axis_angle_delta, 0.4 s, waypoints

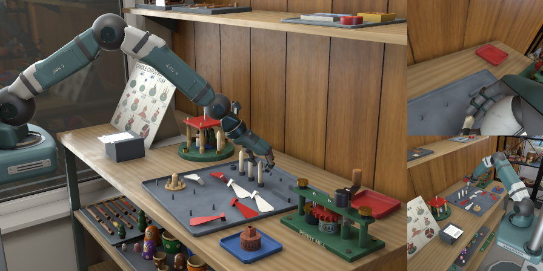R 684 -298 76, 31 32 -89, 44 -88 -16, 21, tips 15 29 124, 24 65 125, 6 65 125. Base. Camera -173 -1428 637, 48 82 -31, 86 -51 -3

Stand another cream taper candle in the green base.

position: 0.0 0.0 0.0; gripper: 0.7; thumb: 0.0 0.6 0.0; index: 0.0 -1.0 0.0; middle: 0.0 -0.9 0.0
base: 0.0 0.0 0.0
